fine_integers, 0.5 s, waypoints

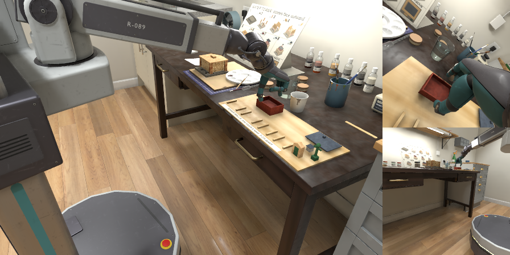R 638 -268 822, 1 0 -100, 96 -27 1, 43, tips 15 5 122, 15 90 122, 7 36 87, -8 31 78, -19 32 70. Base. Camera -150 -777 1267, 53 65 -54, 77 -64 -2
63756,-26844,82181,24984,19026,109,4290,1539,534,12178,1525,9015,12205,652,3635,8675,-847,3100,7820,-1854,3217,7048,0,0,0

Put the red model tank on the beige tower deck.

63729,-26778,79599,25041,19069,61,4250,1520,558,12168,1542,8939,12202,649,3653,8622,-856,3111,7759,-1736,3272,7043,10,20,0
